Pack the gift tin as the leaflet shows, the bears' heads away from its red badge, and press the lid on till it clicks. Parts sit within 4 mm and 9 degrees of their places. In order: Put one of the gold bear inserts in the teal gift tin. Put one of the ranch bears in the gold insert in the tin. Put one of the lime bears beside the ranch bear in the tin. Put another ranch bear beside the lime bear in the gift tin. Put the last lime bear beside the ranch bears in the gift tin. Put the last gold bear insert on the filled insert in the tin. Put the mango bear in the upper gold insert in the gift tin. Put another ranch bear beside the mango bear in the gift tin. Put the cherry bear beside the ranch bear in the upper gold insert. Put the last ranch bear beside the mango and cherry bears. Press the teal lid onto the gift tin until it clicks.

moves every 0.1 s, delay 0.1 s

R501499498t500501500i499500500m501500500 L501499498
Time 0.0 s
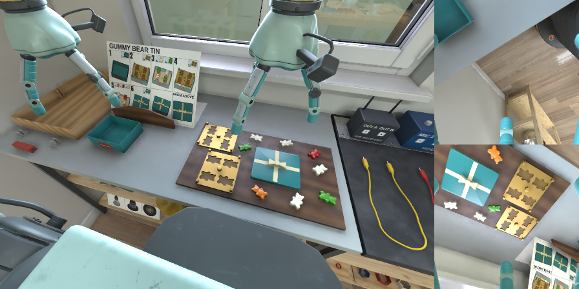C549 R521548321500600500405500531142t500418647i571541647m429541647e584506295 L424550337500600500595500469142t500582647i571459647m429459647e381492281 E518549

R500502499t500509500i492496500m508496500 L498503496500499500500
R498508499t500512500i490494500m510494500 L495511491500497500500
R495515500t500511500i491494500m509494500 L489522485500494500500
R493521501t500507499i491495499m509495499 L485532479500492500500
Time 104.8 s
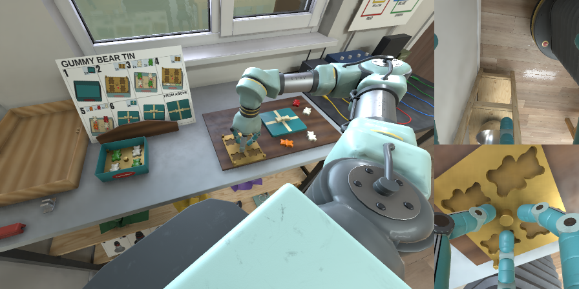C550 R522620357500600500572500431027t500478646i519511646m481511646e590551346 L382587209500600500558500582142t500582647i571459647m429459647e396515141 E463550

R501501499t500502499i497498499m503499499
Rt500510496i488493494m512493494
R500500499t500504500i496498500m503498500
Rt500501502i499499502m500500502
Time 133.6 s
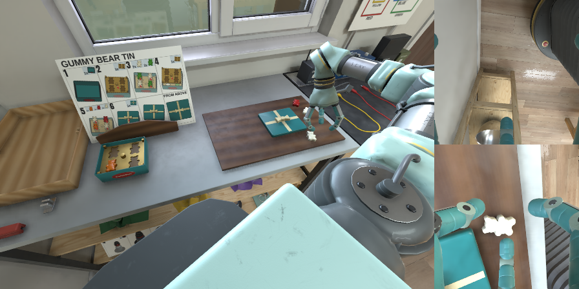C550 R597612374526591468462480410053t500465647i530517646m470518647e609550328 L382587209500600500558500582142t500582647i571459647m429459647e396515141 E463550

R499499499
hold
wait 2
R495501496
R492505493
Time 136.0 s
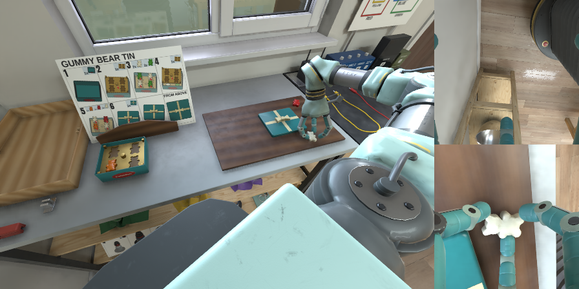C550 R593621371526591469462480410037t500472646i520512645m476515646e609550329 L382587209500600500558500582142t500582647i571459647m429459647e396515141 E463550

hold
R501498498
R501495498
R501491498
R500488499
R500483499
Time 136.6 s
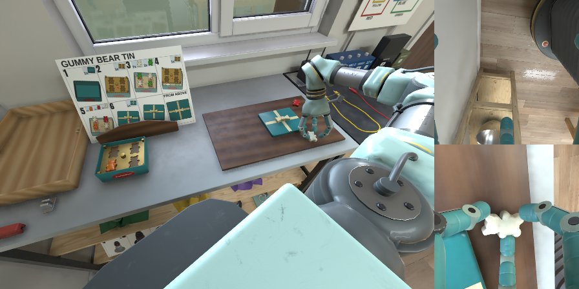C550 R593620371526591468462480410037t500472646i520512645m476515646e609550328 L382587209500600500558500582142t500582647i571459647m429459647e396515141 E463550

R500479499t500504499m502495499
R500471498500499500500
R500464495500498500500
R502456487500498500500
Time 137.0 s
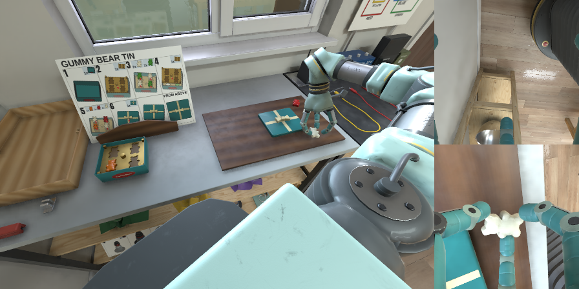C550 R593614371526591469462480410037t500472646i520512645m476515646e610550328 L382587209500600500558500582142t500582647i571459647m429459647e396515141 E463550

R503450478500498500500
R505454463500498500500
R506463450500497500500e522481463
R499474441500497500500e522477459
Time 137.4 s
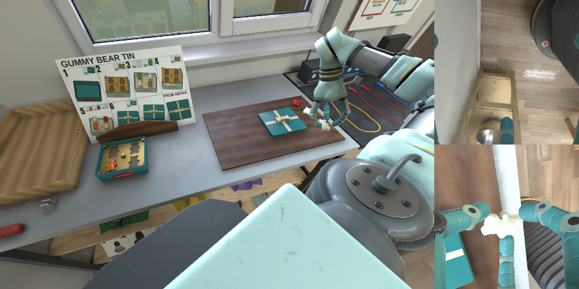C550 R594597363527592470465480409037t500472646i520512645m475515646e616546318 L382587209500600500558500582142t500582647i571459647m429459647e396515141 E463550

R487483439500497500500e518479463
R469489446499497500500e508484481
R453493456499497500500e498492502
R441496467e489503523
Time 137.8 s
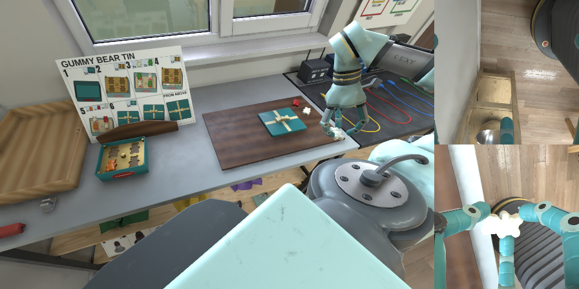C550 R589591344528592472469481407037t500472646i520512645m475515646e620539311 L382586210500600500558500582142t500582647i571459647m429459647e395515142 E463550

R435499476499498501500e480514539
R433500481499497501500e472520550
R432500484
R432499485499497500500
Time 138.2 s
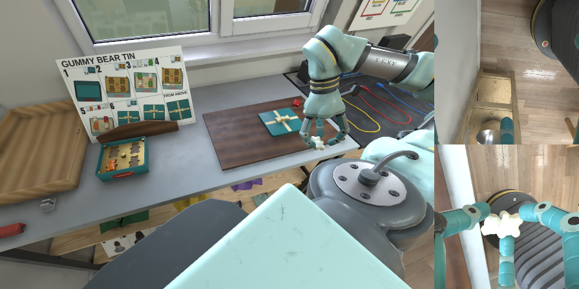C550 R567591336529592472472481406037t500472646i520512645m475515646e612545325 L382587210500600500558500582142t500582647i571459647m429459647e395515142 E463550

R432498485499497500500
R432498485500497501500
R432499485500497501500e435512554
R433499485e430506548
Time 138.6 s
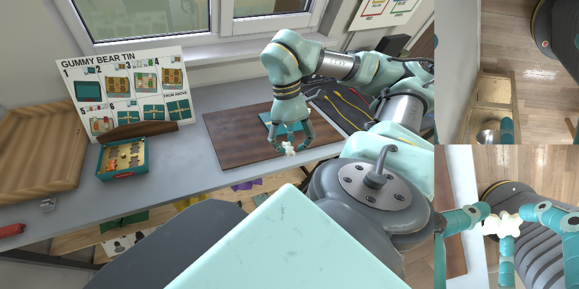C550 R544591331530592473475481405037t500472646i520512645m475515646e592551345 L382587209500600500558500582142t500582647i571459647m429459647e396515141 E463550

R433499485499498501500e426500542
R433498485499498500500e423503537
R432499485500497501500e420506531
R433499485500497501500e418504523
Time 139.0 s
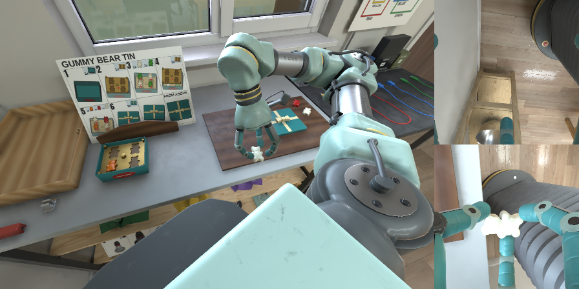C550 R521591326531591474478480404037t500472646i520512645m475515646e566552358 L382587209500600500558500582142t500582647i571459647m429459647e396515141 E463550

R433499485500497501500e419501516
R433498485
R433500485500498501500
R433500486500497501500
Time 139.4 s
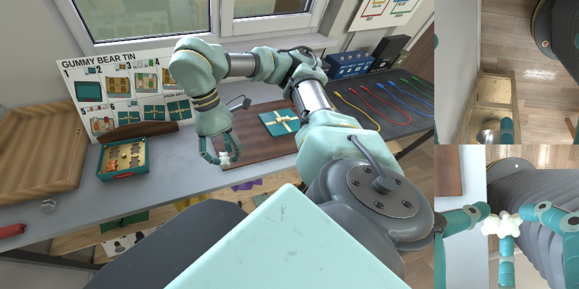C550 R498592321532591475481480404037t500472646i520512645m475515646e539553363 L382588209500600500558500582142t500582647i571459647m429459647e396515141 E463550

R434499486500497501500
R434499486500497500500
R434499486500497500500
R434501489500497501500
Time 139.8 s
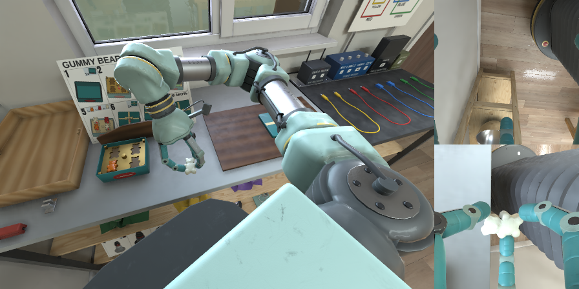C550 R475592317533591476485480403037t500472646i520512645m475515646e515552360 L382588209500600500558500582142t500582647i571459647m429459647e396515141 E463550

R433503492500497501500
R435508501500497501500
R437512510500497501500
R443519522500497501500
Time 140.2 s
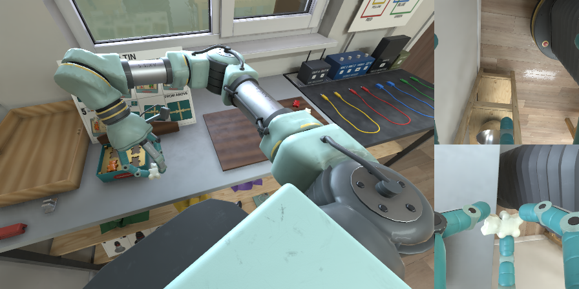C550 R452594315534591477488479403037t500472646i520512645m475515646e496548352 L382588209500600500558500582142t500582647i571459647m429459647e397515141 E463550

R449523532501497501500m504496498
R458528541501497501500
R466529546501497501500e468506477
R475526544
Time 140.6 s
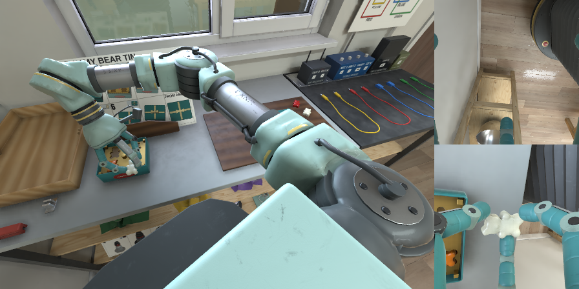C550 R435602326535591478492479402037t500472646i520512645m476515646e483547344 L382588209500600500558500582142t500582647i571459647m429459647e397515141 E463550

R482522536500498501500
R490513524
hold
hold
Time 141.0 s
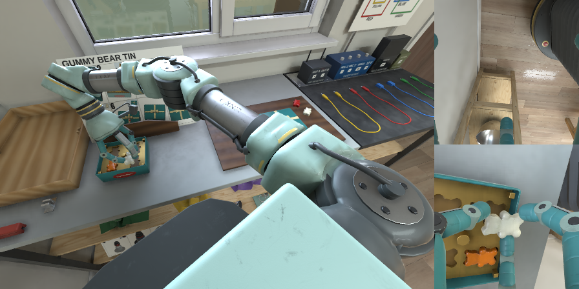C550 R428609337535591478494479402037t500472646i520512645m476515646e477549339 L383587209500600500558500582142t500582647i571459647m429459647e397515141 E463550

hold
R502499500501500501500
hold
hold
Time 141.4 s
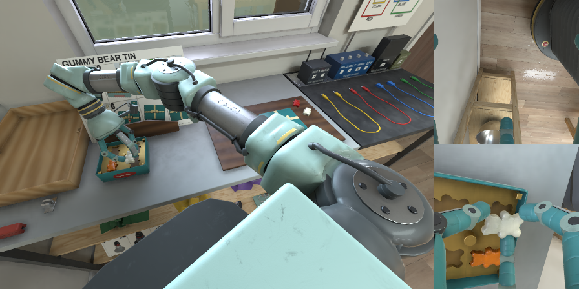C550 R428609337535591479494480402037t500472646i520512645m476515646e477549339 L382587209500600500558500582142t500582647i571459647m429459647e397515141 E463550

hold
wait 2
R503499500
R504499500m503495499
hold
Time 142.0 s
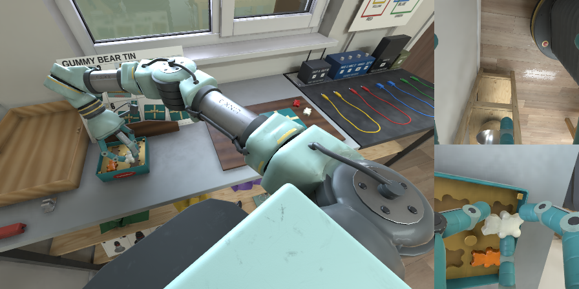C550 R428609338535591479494480402037t500472646i520512645m476515646e478549340 L382587209500600500558500582142t500582647i571459647m429459647e397515141 E463550

hold
hold
R503504500500499500500
R503510500500498500500
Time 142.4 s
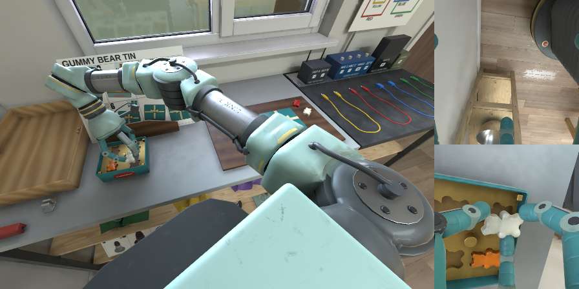C550 R428609338535591479494480402037t500472646i520512645m475515646e478549340 L382587209500600500558500582142t500582647i571459647m429459647e397515141 E463550

R503514500
R503514499
R502511499
R502508499
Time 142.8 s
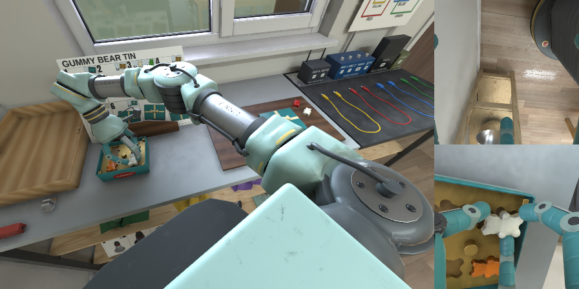C550 R429614338535591480496480402037t500472646i520512645m475515646e478552340 L382587209500600500558500582142t500582647i571459647m429459647e397515141 E463550

R502505500
R502504499t500503500m502496499
R502501500t500501500m501499500
Rt500499500i501500500m499500500
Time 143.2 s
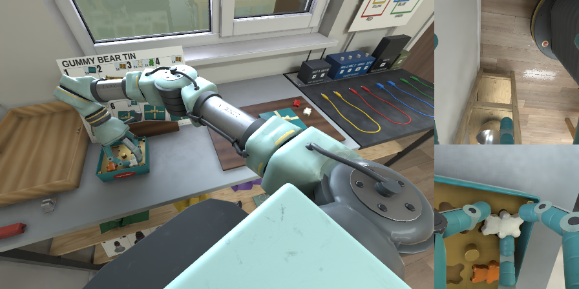C550 R429616338535591480496480402037t500472646i520512645m475515646e478553340 L382587209500600500558500582142t500582647i571459647m429459647e397515141 E463550

Rt500497500i502501500m498501500
Rt500496500i503502500m497501500
hold
hold
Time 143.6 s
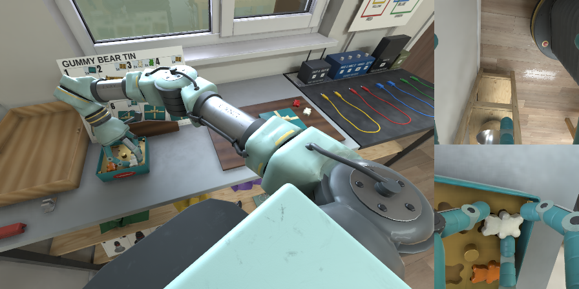C550 R429616338535591480496480402041t500471645i523513645m475516646e478553340 L382587209500600500558500582142t500582647i571459647m429459647e397515141 E463550

Rt500496501m497500501
Rm496500501
Rt500496501
Rt500495501m496501501
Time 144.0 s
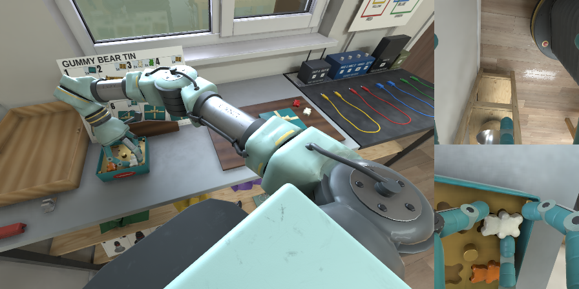C550 R429616338535591480496480402042t500470645i523513645m474516646e478553340 L382587209500600500558500582142t500582647i571459647m429459647e397515141 E463550

R502500500m495501501
Rt500495501
Rt500495501
Rt500495501m495501501
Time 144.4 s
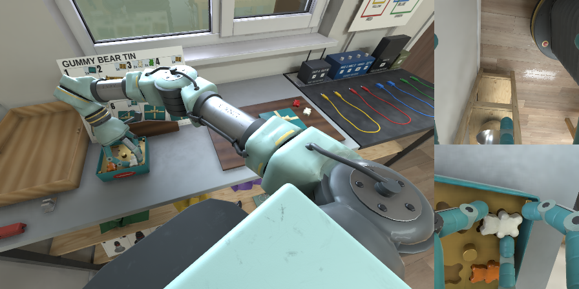C550 R429616338535591480496480402044t500469646i523513645m473516646e478553340 L382587209500600500558500582142t500582647i571459647m429459647e397515141 E463550

R502500500t500495501m495501501
hold
R502499500t500496502m496501501
hold
hold
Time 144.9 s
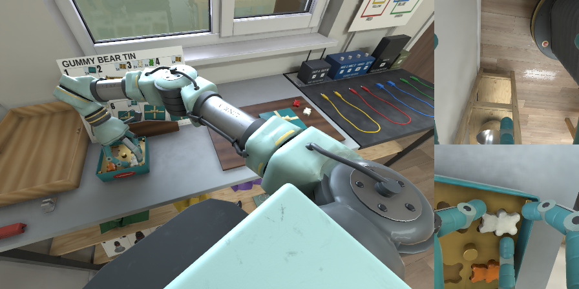C550 R429615338535591480496480402047t500467647i523513645m471517647e478553340 L382587209500600500558500582142t500582647i571459647m429459647e397515141 E463550

hold
Rt500498500
Rm499500500
hold
Rt500499500
R502500499
Rm500500501
Rt500500501
Rm501499500
Rt500501500
R502499499
R502496499
R502493499m501500500
R502489499t500501500i502501500m501500500
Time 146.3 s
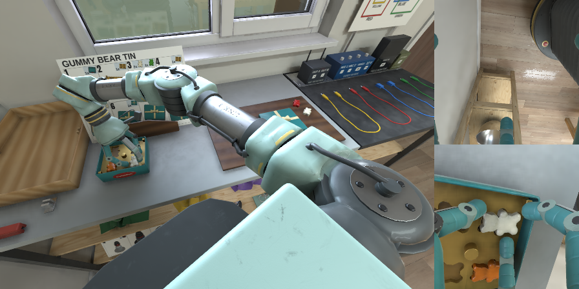C550 R429615338535591480496480402046t500467646i523513645m471516647e478552340 L382587209500600500558500582142t500582647i571459647m429459647e397515141 E463550

R502486500i503502501
R503482500t500498500i505503501m498501500
R509477504500498500500i505503501
R518472508500496500500
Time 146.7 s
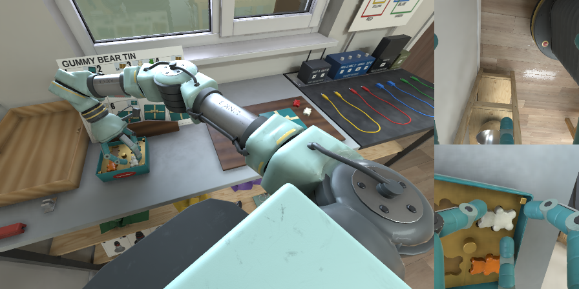C550 R429610338535591480496480402049t500467647i527516646m471517647e479549340 L382587209500600500558500582142t500582647i571459647m429459647e397515141 E463550

R534473517500494501500
R548477524500492501500
R558484530500492501500
R562490532500491501500
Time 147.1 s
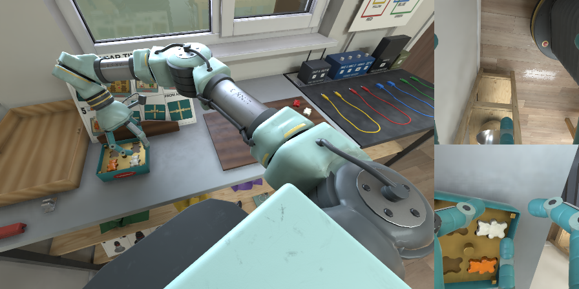C550 R440602344536592483503480402053t500466647i530517646m470518647e492542350 L383587209500600500558499582142t500582647i571459647m429459647e397515141 E463550

R563493533500491501500
R563495532500491501500e557495523
R563496532500491500500
R563497532500491500500
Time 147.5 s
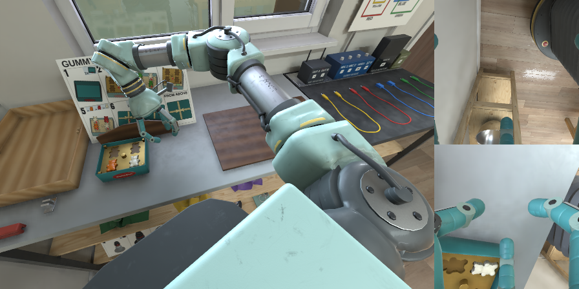C550 R461600355536592487514481403053t500466647i530517646m470518647e512539358 L382587209500600500558500582142t500582647i571459647m429459647e397515141 E463550

R564498533500491500500
R564498533500491500500
R564498533500491500500
R563498533500490500500
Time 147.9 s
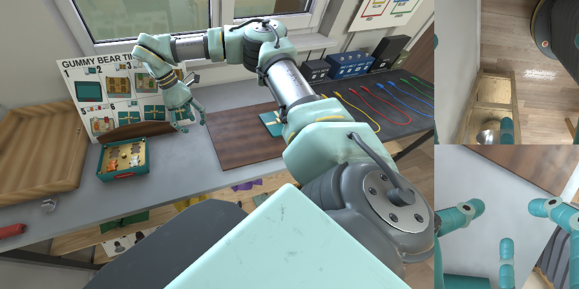C550 R482600367537593491524481405053t500466647i530517646m470518647e532537362 L382587209500600500558499582142t500582647i571459647m429459647e397515141 E463550

R563498533500490500500
R563499533501490500500
R563499532501491500500
R563499533501491500500
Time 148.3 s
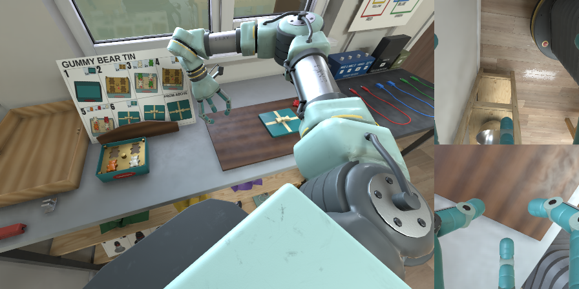C550 R503600379537593495535481408053t500466647i530517646m470518647e550534361 L382587209500600500558500582142t500582647i571459647m429459647e396515141 E463550

R563499533500491500500
R563499533500491500500
R563499533500491499500
R563499532501491499500
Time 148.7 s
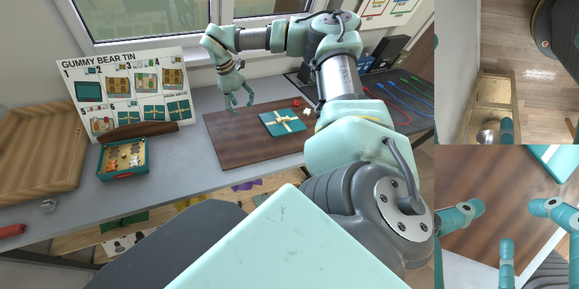C550 R521600389537593499544481412053t500466647i530517646m470518647e562533358 L382587209500600500558500582142t500582647i571459647m429459647e396515141 E463550

R562501532501491499500
R562502532501491499500
R562505532500490499500
R562507532500490499500
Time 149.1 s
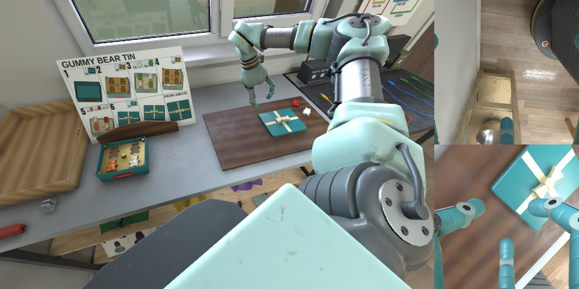C550 R545601402538593503554481418053t500466647i530517646m470518647e576535353 L382587209500600500558500582142t500582647i571459647m429459647e396515141 E463550

R562510532501490499500
R562511532501491499500
R561513531501491499500
R560514531501491499500
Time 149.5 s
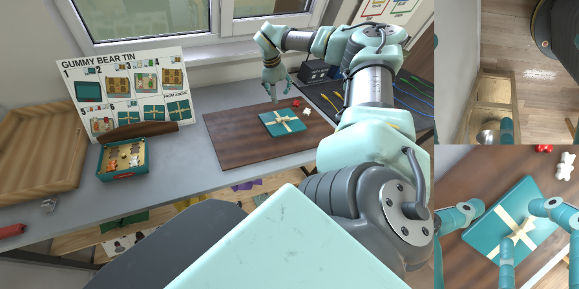C550 R566605413538592507562481424053t500466647i530517646m470518647e582539351 L382587209500600500558500582142t500582647i571459647m429459647e396515141 E463550

R559516530501491498500
R557515530501491498500
R549513525501492498500
R538509519501494499500
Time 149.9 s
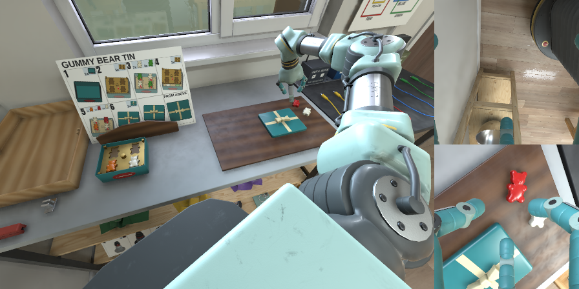C550 R585610424538592511570479431053t500466647i530517646m470518647e582543351 L382587209500600500558500582142t500582647i571459647m429459647e396515141 E463550

R522505511
R510501505
hold
hold
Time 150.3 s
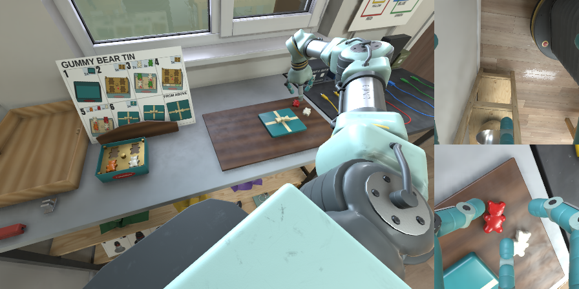C550 R593613428538591513572479434053t500466647i530517646m470518647e581545352 L382587209500600500558500582142t500582647i571459647m429459647e396515141 E463550

hold
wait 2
R499498499
R498498498
hold
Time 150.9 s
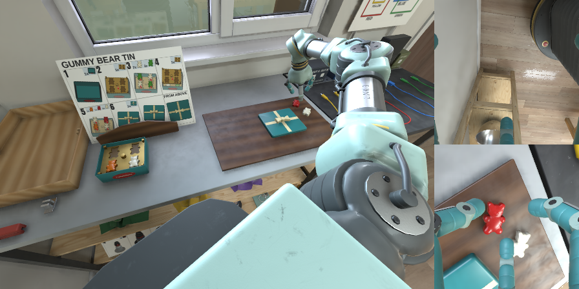C550 R593613428538591514572479434053t500466647i530517646m470518647e581545352 L382587209500600500558500582142t500582647i571459647m429459647e396515141 E463550

hold
hold
R502502495
R503505490
R504511488
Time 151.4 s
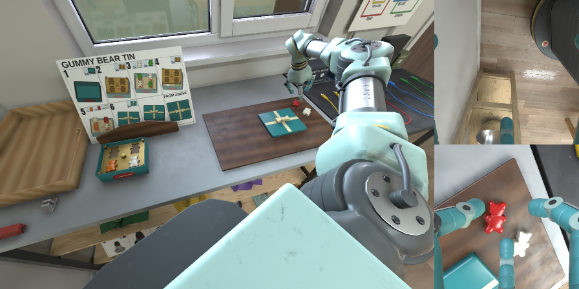C550 R593613428538591514572479434053t500466647i530517646m470518647e582545351 L382587209500600500558500582142t500582647i571459647m429459647e396515141 E463550

R504515488
R504516491
R502514495
R500510498
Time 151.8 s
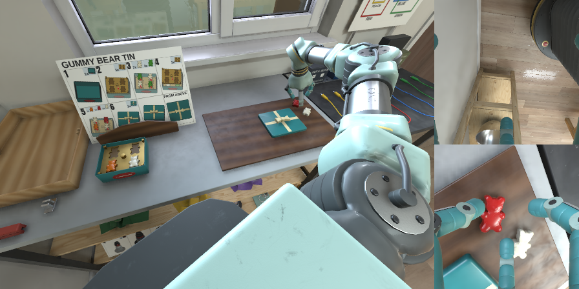C550 R594618424539591514572479434053t500466647i530517646m470518647e585547349 L382587209500600500558500582142t500582647i571459647m429459647e396515141 E463550

R500508499
R500505499
R500503498t500504500i497498500m503498500
Rt500507500i494497500m506496500
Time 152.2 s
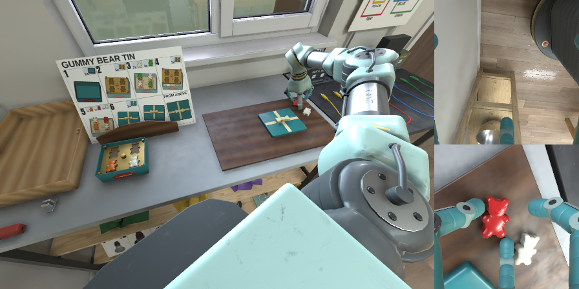C550 R594621424538591514572479434052t500466646i530517646m470518647e585548350 L382587209500600500558500582142t500582647i571459647m429459647e396515141 E463550

R501501498t500503499i496498499m505497499
R501501499t500503499i495497499m505497499
Rt500503499i496497499m505497498
Rm504497499
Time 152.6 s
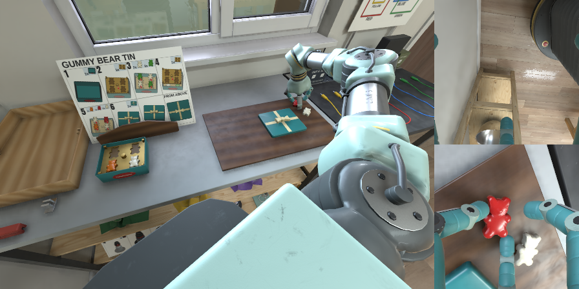C550 R594622424538591514572480434041t500471645i524514645m475515646e585548350 L382587209500600500558500582142t500582647i571459647m429459647e396515141 E463550

hold
Rm502496499
Ri499500500
Rt500503500
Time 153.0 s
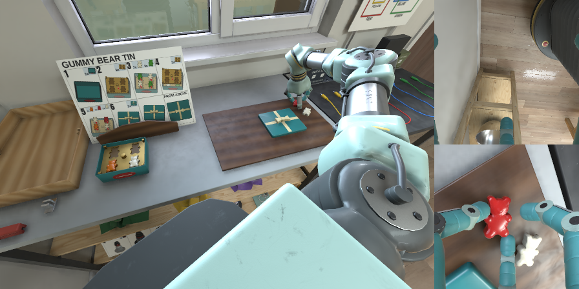C550 R594622424538591514572480434038t500472646i522512645m476515646e585548350 L382587209500600500558500582142t500582647i571459647m429459647e396515141 E463550

hold
hold
hold
R502498498
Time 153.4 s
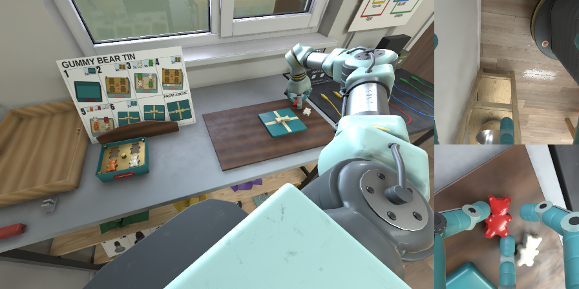C550 R594622425538591514572480434038t500472646i521512645m476515646e585548350 L382587209500600500558500582142t500582647i571459647m429459647e396515141 E463550

R502495498
R502491499
R500487499
R500483499
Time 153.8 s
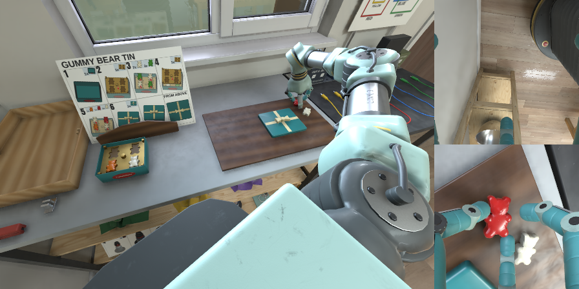C550 R594620424538591514572480434038t500472646i521512645m476515646e585548349 L382587209500600500558500582142t500582647i571459647m429459647e396515141 E463550

R499479498m502495499
R498471498500499500500
R495463497500497500500
R487454493500496500500
